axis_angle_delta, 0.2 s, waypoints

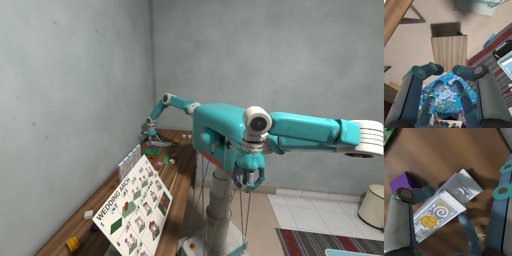R 208 -762 25, 1 0 -100, -61 -80 0, 55, tips 0 -34 123, 94 0 110, 0 34 124, -92 0 112. L 285 411 359, 0 0 -100, -62 -79 0, 23, tips 0 18 123, 18 0 123, 0 -18 123, -18 0 123. Base. Camera 680 721 710, -49 -80 -33, -86 51 3

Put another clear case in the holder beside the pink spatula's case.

right position: 0.0 0.0 0.0; rotation: -0.45 -0.76 -0.47 0.1; gripper: 5.3; thumb: 0.0 0.2 0.0; index: 0.2 0.0 -0.2; middle: 0.0 -0.3 0.0; ring: -0.4 0.0 -0.4
left position: 0.0 0.0 0.0; gripper: 2.3; thumb: 0.0 0.0 0.0; index: 0.0 0.0 0.0; middle: 0.0 0.0 0.0; ring: 0.0 0.0 0.0
base: 0.0 0.0 0.0
